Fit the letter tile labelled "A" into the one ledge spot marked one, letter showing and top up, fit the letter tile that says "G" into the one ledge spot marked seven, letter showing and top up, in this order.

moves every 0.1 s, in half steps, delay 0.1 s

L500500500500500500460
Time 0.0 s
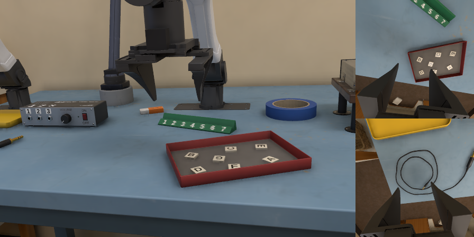C516 R354534423502600502597499476075 L497536389499600501597501477075

L513502483487488499460
L533506458469468496468
L559512437451446493500
L590512422434424492500
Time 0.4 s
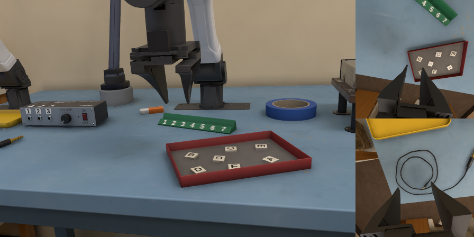C516 R354534423502600502597499476075 L499537387500600498598500481034

L611508414424412491500
L619506411421408491500
L618508414421410491500
L616512418424412491500
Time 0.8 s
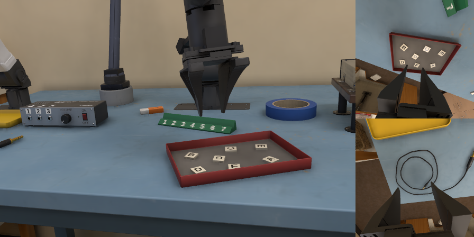C516 R354534423502600502597499476075 L514541381510596474598495519034

L606514428431420492500
L593516441441430492500
L569524456456448494500
L545540474473466495500
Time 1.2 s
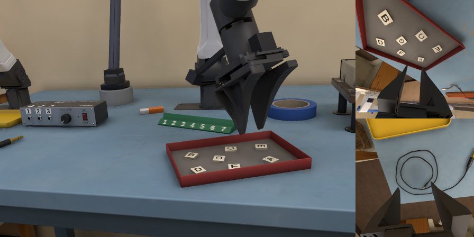C516 R354534423502600502597499476075 L529547376526587458585500553034

L526544488489480497500
L514538496496490498500
L509530499
hold
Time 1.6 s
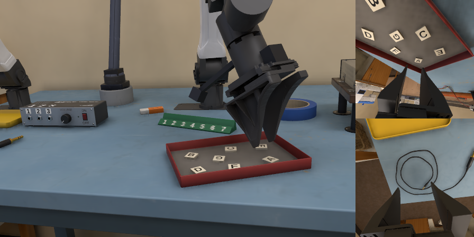C516 R354534423502600502597499476075 L532551374531584455580503560034

hold
L507516503502496499500
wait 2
L514522500501498494500
L522530498502500492500
L525538498
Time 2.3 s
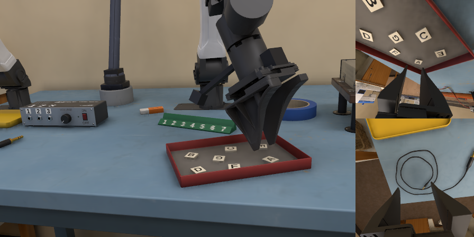C516 R354534423502600502597499476075 L532552374531583454580503560034

L524544504504500491500
L520540506
L514532508503500493500
L510524505
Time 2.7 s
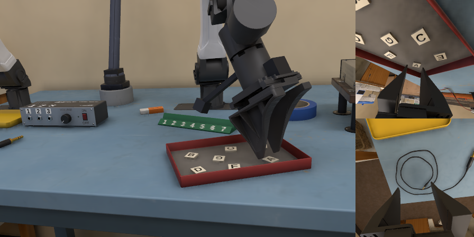C516 R354534423502600502597499476075 L534556374533583455580501560034

L509520504502500496500
hold
hold
hold
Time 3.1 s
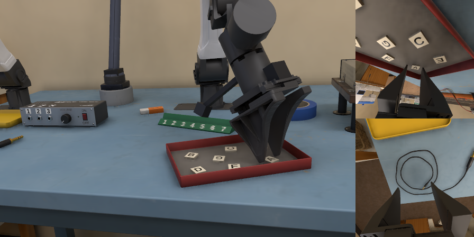C516 R354534423502600502597499476075 L534557374533582454580501560034

L510516508505500497480
hold
hold
hold
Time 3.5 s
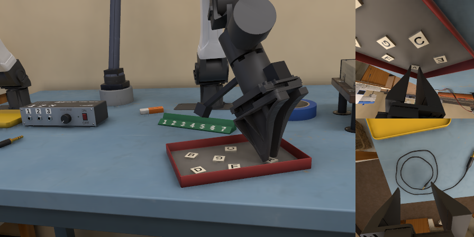C516 R354534423502600502597499476075 L534557374533582454580500559017

hold
L510516508503498498496
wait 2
L507484515508500497500
L500452523513504499500
L479430546523518500500
L455416568534532502500
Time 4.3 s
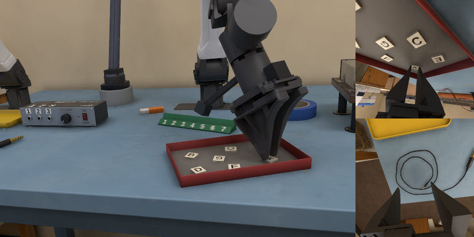C516 R354534423502600502597499476075 L534556375533584457581498559017

L428422600545552505500
L407446630563566506500
L397476655577574506500
L398496668585574503500
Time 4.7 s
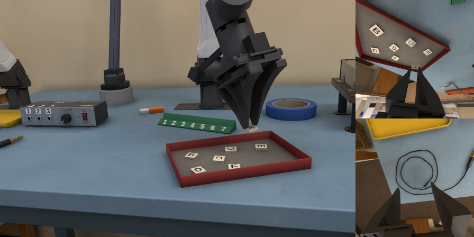C516 R354534423502600502597499476075 L525546384525590465591491541017

L403498669587574502500
L406492663587572502500
L409486656584572502500
L412484652584570502500
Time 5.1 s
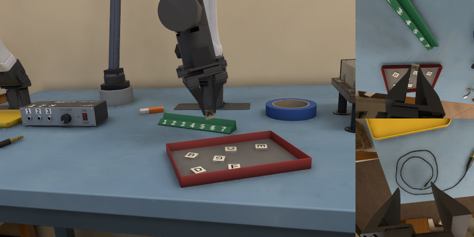C516 R354534423502600502597499476075 L510547406517598493599483501017

L413482651581568501500
L415480643577564501500
L424486623565558502500
L434494598553548502500
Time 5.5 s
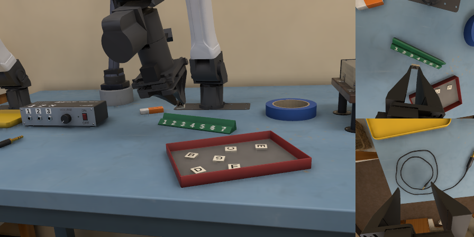C516 R354534423502600502597499476075 L496546426520595522592489462017

L454512569539534502500
L471526544524522501500
L486528523514512500500
L497524514
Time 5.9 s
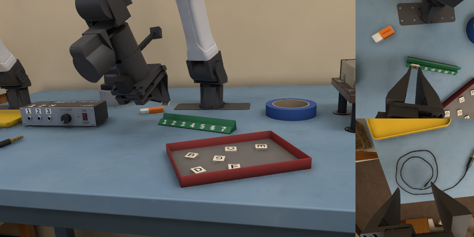C516 R354534423502600502597499476075 L488547436526590535583497445017

hold
hold
hold
hold
hold
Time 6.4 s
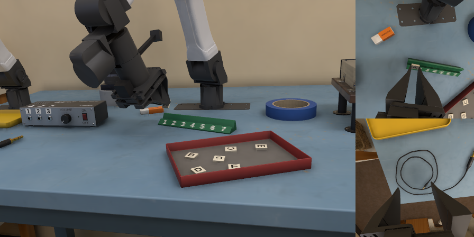C516 R354534423502600502597499476075 L488549437526590535583498444017

L499524506505500504500
L500538507505500508500
L501548509506500510500
L502550511508500509500
L502542506506498506500
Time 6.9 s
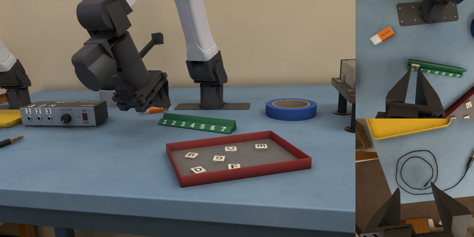C516 R354534423502600502597499476075 L489551438525590536583500444017

L500532504505498504500
hold
L499514503
hold
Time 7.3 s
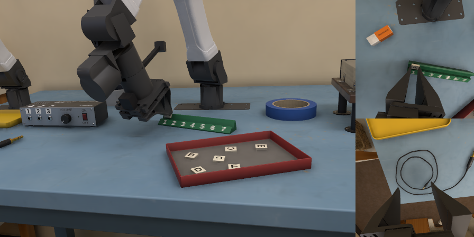C516 R354534423502600502597499476075 L489555439524589538583502445017

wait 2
L501512502502500503500
L500516500
L501518502
L501520502
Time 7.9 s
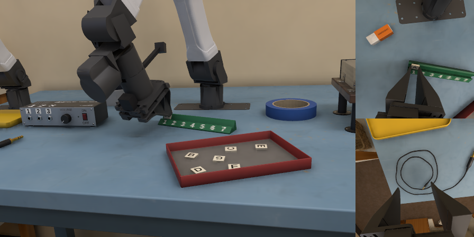C516 R354534423502600502597499476075 L489556438523590538583502445017

hold
hold
hold
hold
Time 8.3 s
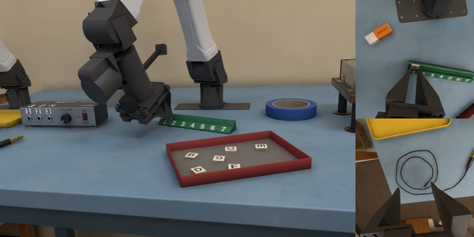C516 R354534423502600502597499476075 L489557438523590538583502445017

hold
L501512502504500500510
hold
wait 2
L501496494503502501500
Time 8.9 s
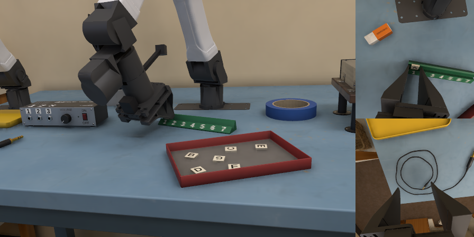C516 R354534423502600502597499476075 L489557439523590538583502445027

L502472485504508500500
L507454458502522506500
L515442422493544516500
L532448385485568528500
L550462355477590538500
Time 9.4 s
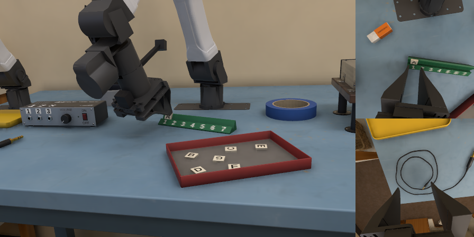C516 R354534423502600502597499476075 L488553434522591535580504440027

L562470336472606546507
L565474325470614550500
L560476321468618554500
L553476325468620554500
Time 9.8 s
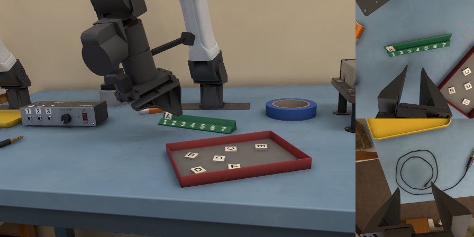C516 R354534423502600502597499476075 L495549419516596523557510419034

L551482333470618554500
L546490341475614554500
L543498355477602550500
L539504371481586541500
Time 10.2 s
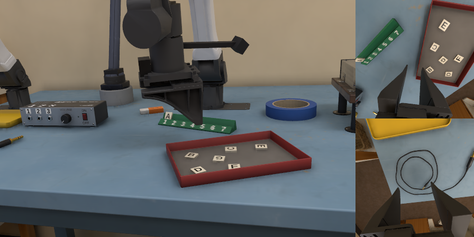C516 R354534423502600502597499476075 L507547394498600506507506400034

L531522407487564532500
L518542446496540519500
L507546477500522512500
L497538492503510508500
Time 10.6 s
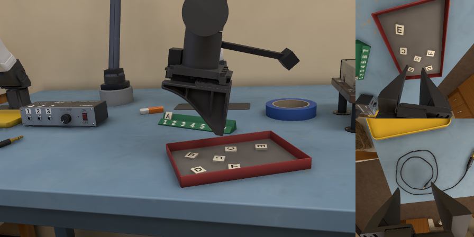C516 R354534423502600502597499476075 L515548379484599501477498403034

L494530499
hold
hold
L496518505504502502500
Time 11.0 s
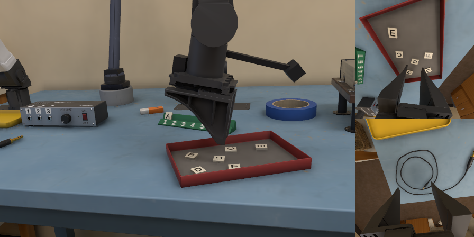C516 R354534423502600502597499476075 L515551378482598501474497404034

L498518504
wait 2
L489530502502502503500
L480544498502504506500
L478554499
L479558501503504505500
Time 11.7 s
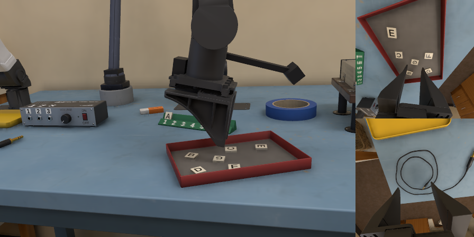C516 R354534423502600502597499476075 L514552378481598501473496404034

L483552503505504504500
L486542504
L489532505504502502500
L492524505
